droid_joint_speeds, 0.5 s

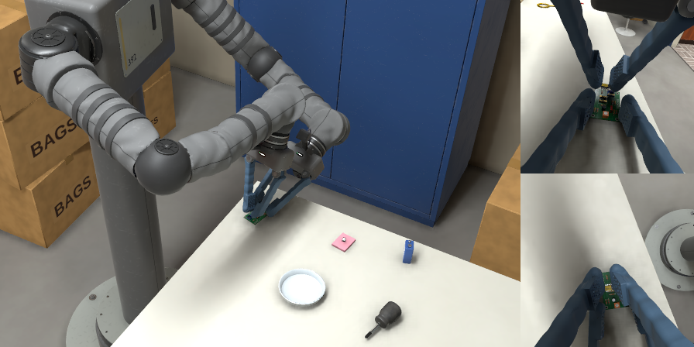R joints 81 29 -95 106 -145 131 140, 444 -162 887, -12 -33 -94, -94 35 0, 8. L joints 38 15 -50 81 -101 83 -99, 452 -123 870, -32 -88 -35, -94 34 0, 30. Camera 880 -1209 1957, -28 71 -65, 93 38 0

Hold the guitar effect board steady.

[-0.01, -0.03, -0.02, -0.04, -0.01, 0.00, 0.00, 0.96, 0.00, 0.00, 0.00, 0.00, 0.00, 0.00, 0.00, 0.77]
